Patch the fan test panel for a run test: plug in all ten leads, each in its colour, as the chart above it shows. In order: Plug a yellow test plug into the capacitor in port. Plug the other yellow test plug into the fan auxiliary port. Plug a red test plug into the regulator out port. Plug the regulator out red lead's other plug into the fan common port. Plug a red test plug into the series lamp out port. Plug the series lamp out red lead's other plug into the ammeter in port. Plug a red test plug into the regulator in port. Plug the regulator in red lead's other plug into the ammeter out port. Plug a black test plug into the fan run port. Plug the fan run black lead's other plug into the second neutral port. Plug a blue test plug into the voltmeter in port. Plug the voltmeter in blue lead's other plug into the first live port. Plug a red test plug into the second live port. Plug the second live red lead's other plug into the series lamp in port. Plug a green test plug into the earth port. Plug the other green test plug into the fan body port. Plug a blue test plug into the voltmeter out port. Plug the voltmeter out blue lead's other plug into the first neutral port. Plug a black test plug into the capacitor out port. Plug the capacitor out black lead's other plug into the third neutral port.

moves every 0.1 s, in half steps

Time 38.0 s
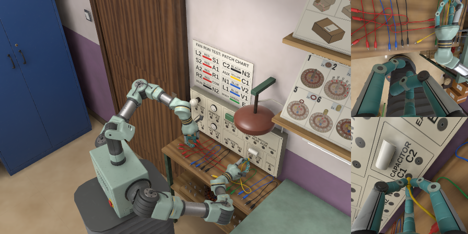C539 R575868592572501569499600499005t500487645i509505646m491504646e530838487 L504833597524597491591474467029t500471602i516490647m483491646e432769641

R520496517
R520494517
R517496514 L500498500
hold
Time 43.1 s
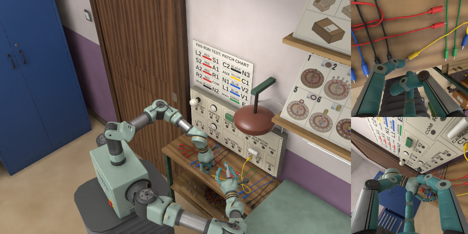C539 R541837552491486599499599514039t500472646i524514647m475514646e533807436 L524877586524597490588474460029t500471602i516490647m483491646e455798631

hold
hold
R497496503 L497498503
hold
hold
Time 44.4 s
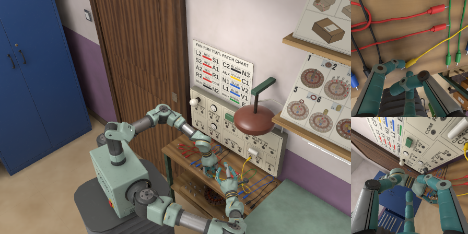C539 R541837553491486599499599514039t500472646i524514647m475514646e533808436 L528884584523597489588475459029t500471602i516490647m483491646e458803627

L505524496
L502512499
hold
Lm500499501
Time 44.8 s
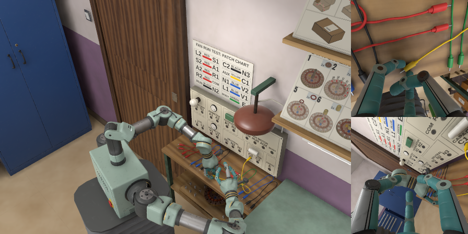C539 R540837553491486599499599514039t500472646i524514647m475514646e533807436 L529886584523597490588474459028t500471602i516491646m483491646e459805626

Li501500501
Li502499501m500498501
Li502499502m500498502
Li492505500m509504500
Li486509494m514508494
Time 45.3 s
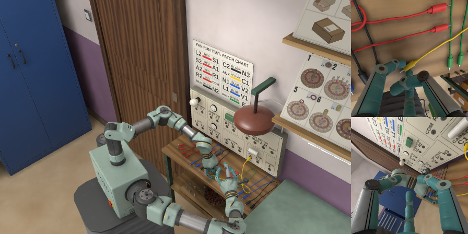C539 R541837553491486599499599514039t500472646i524514647m475514646e533808436 L529886584523597489588474459023t500472602i513493647m488493647e459805626

Li487507493m512507494
Li492501496m507501496
Li493498498m507498498
Li494498498m506498498
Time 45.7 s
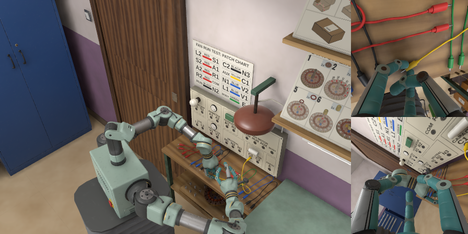C539 R541837553491486599499599514039t500472646i524514647m475514646e533808436 L529887584523597489588474459019t500472602i512496645m489496645e459805626

Lt500500499
hold
hold
hold
R495498504 L496490501
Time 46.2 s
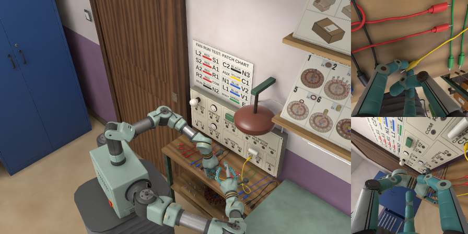C539 R541837553491486599499599514039t500472646i524514647m475514646e533808436 L529887584523597489588474459020t500471601i512495645m489495645e459805626

R495496507 L497478500
R493496514 L499452498500508500500
R491494518 L502426499502520499500
R491494523 L506400498506540498500
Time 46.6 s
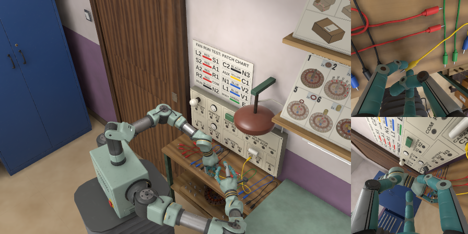C539 R540837554491486599499599514039t500472646i524514647m475514646e533808437 L530880584523597489586474455020t500472601i512494646m489494645e459802626

R489494527 L507384496510560497500
R489494527 L512376493516578492500
R489494527 L514374491520588486500
R489494527 L514374489525592480500
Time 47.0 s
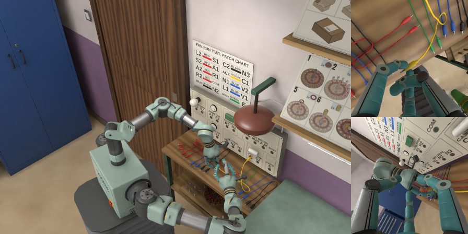C539 R539836558491486599499599514039t500472646i524514647m475514646e534809440 L532863583523597488562476425020t500471601i512494646m489494645e459790625

R489494530 L512376490525592474500
R488500536 L512378490528590471500
R490506542 L511386494528584469500
R491518552 L508406494527568473500
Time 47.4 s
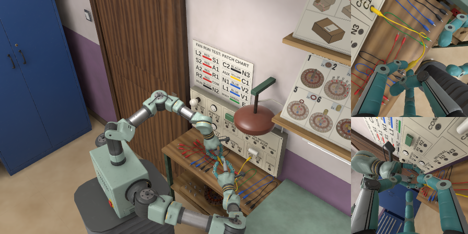C539 R538837563491486599499599514039t500472646i524514647m475514646e535810444 L534845582531594489518483403020t500471601i512494646m489494645e457778625

R490528560 L506430495521550478500
R490528557 L502458496514530486500
R493524548
R494514531
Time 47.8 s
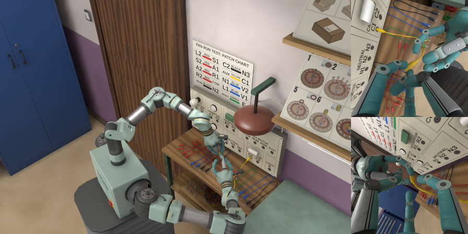C539 R537841572490486598499599514039t500472646i524514647m475514646e537814452 L535839581537592490501489401020t500472601i512494646m489494645e455773625

L497494500
hold
hold
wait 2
L497498500500502500500
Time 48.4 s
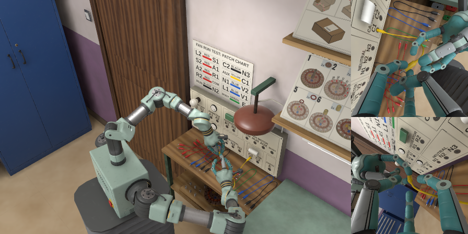C539 R537842573491486599499599514039t500472646i524514647m475514646e537815453 L535838581537592490500490401020t500471601i512494646m489494645e455772625

R497498503t500504500i495497500m504498500
R497498505502498499500
R497496513504496499500t500504500i495497500m504498500
R498496520507494499500t500504500i495497500m504498500 L496496501
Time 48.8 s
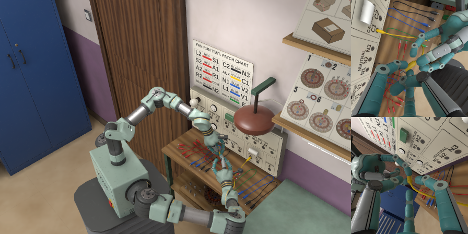C539 R537842574490485598499599515030t500477646i519511647m479512646e537816454 L535838581537592490499490401020t500472601i512494646m489494645e455772625

R496496524508494501500t500504500i495497500m504498500
R498496523t500504500i495497499m504498500
R497496515506496501500t500504500i495497499m504498500
R498496510t500504500i495497500m504498500
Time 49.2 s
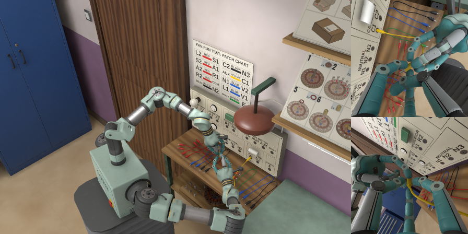C539 R537842577487481597498598519018t500482646i513507646m484509647e537817458 L535838581537592490499490401020t500471601i512494646m489494645e455772625

Rt500504500m504497500
Rt500504500i496498500m504497500
Rt500504500i495497500m504497500
Rt500504500i499500500m505498500
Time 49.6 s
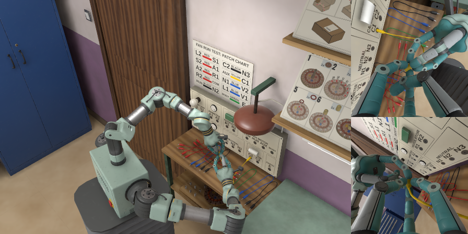C539 R537842577487481597498598519010t500486647i510506648m488507647e538817459 L535838581537592490499490401020t500472601i512494646m489494645e455772625

Rt500499500m505498500
Rt500508496i488493493m511494494 L497498500
Rt500515492i479487485m518489487
Rt500517491i477487484m519489486
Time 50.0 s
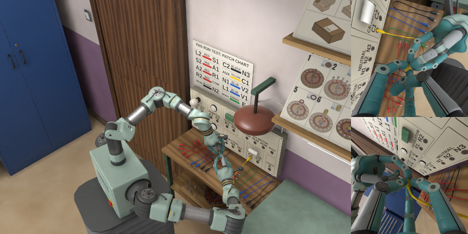C539 R537842577487481597498598519006t500487646i509505646m491506646e538817459 L535838581537592490499490401020t500471601i512494646m489494645e455772625

hold
Ri479488485m518489487
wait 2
Lt500500501i508496500m492496500
Li508495499m492495499
Li508495499m492495499
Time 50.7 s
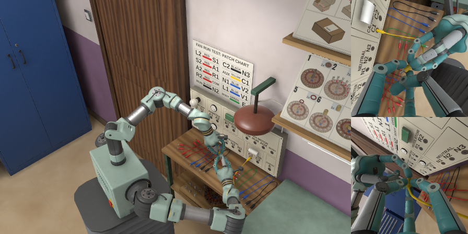C539 R537842577487481597498598519006t500487646i508505646m490506646e538817459 L535838581537592490499490401027t500472602i516492645m484492645e455772625

Lt500501498i503498500m496497500
Li499500502m501500502
Li497501502
hold
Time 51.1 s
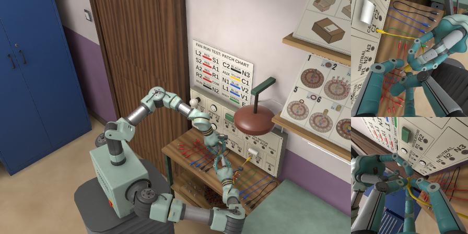C539 R537842577487481597498598519006t500487646i508505646m490506646e538817459 L535838581537592490499490401031t500472600i518490646m482489646e455772625

Ri480487486m518488487 Lm502501500
Lt500499501
Lt500499502
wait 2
Re505488512
Re508476522
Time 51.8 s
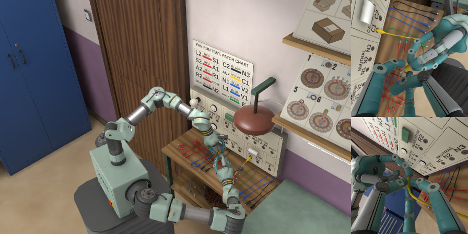C539 R537842577487481597498598519006t500487646i508505646m490505646e538817459 L535838581537592490499490401029t500471602i517490647m483490646e455772625

Re511460529
Re512454537
Re512448539
Re511448548
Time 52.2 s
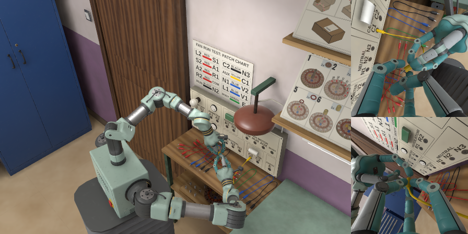C539 R537842577487481597498598519006t500487646i508505646m490505646e539811463 L535838581537592490499490401029t500471602i517490647m483490646e455772625

Re509450552
hold
hold
hold
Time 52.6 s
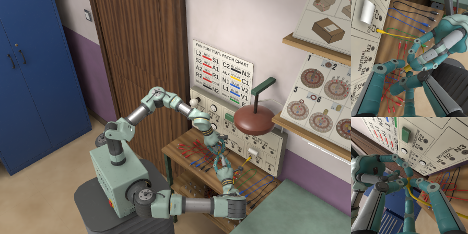C539 R537841577487480597498598519006t500487646i508505646m490505646e540804469 L535838581537592490499490401029t500471602i517490647m483490646e455772625

hold
hold
R499496498 L495486509500498500500
R499496496498502501500 L493474519500496500500
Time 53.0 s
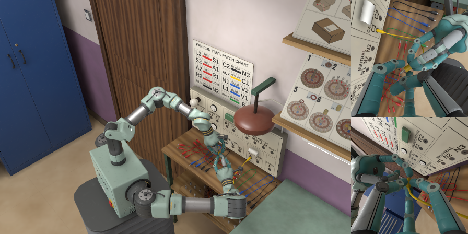C539 R537842577487481597498598519006t500487646i508505646m490505646e540804469 L535838581537592490499490401029t500471602i517490647m483490646e455772625

R511496488496508501500e498508476 L483460532497484503500
R526498475493518504500e496514454 L471456540495470507500
R554500458488538505500i481487487e489530421 L455464540491448510500
R578504441484556506500e481536396 L443476534489430515500
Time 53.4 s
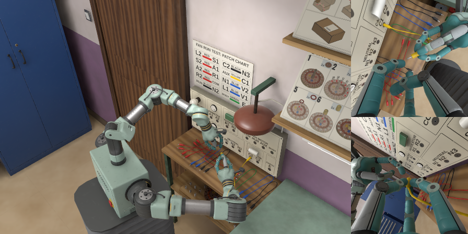C539 R541842575494483598498599517006t500487646i508505647m490505646e540805463 L532833586536593493511488401029t500471602i517490647m483490646e451769627

R596500434483572504500e476542393 L436488530484420516500
R603496433481580503500e475544414 L434496526483414517500
R600486448483582504500t501517491i480487486m519487486e484530453 L434500524480416514500
R597476469484580503500t501519489i478485483m521486483 L437502524479418512500
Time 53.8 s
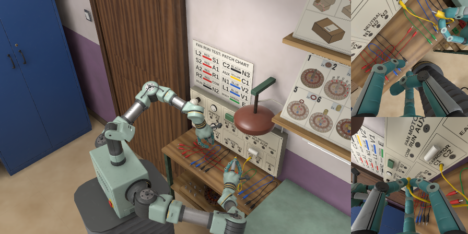C539 R557841565532491594501600509006t500487646i508504647m490505646e537811449 L523832590530595499551483416029t500471602i517490647m483490646e447766630

R592468491484578503500t501521487i475484479m524484480 L437502524479420509500e469496523
R592464517488570502500t501523486i474483478m525484479 L435502525478416508500
R593466537491560502500t501522486 L430502525475412505500
R586474551t501522486 L428502526474408503500
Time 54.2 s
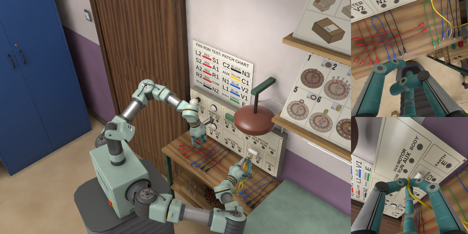C539 R572837565564497577501600503005t500487646i508504646m490505646e538811455 L514833594526597500582478447029t500471602i517490647m483490646e441765634

R573482554497524500500 L430502525474412500500
R551490543 L441500520479426499500
R531494528 L455500514484444500500
R514496514t501519489i477485483m522486483 L472498507490466500500
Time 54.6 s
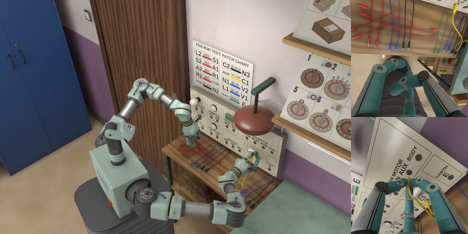C539 R582836572571498570501600501005t500488646i508504646m490505646e539811464 L505833597526596499596474487029t500471602i517490647m483490646e433767640

Rt501516491i482488487m518488487
Rt501516491
Rt501516491 L496498498
Rt501516491
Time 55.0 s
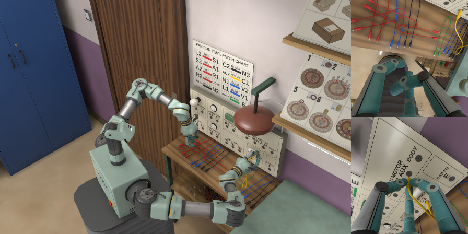C539 R583836573571498570501600501006t500487646i508504647m490505646e539811465 L503833598526597499596474495029t500471602i517490647m483490646e432767641

hold
R498496501
R502496506
R507498512500502500500e502494522
R514498520
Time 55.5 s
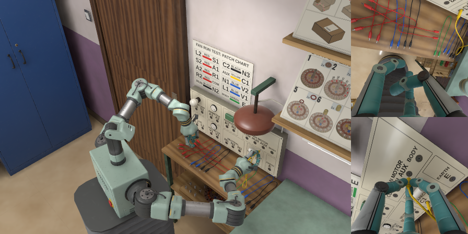C539 R584835573571498570501600501006t500487646i508504647m490505646e539811466 L503833598526597499596474495029t500471602i517490647m483490646e432767641

R518498524498504501500
R520496525
R519496523
R519496520
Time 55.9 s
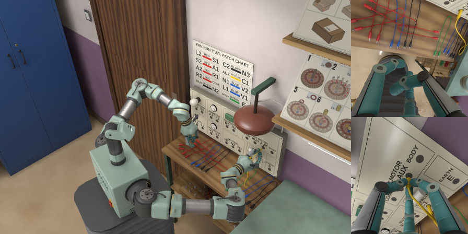C539 R587836577572499569501600501006t500487646i508504647m490505646e540810471 L503833598526597499596474495029t500471602i517490647m483490646e432768641

R520496517
R518496519
R518496519t501518489i479486484m520486484
R516496516t501520488i477484482m523484482
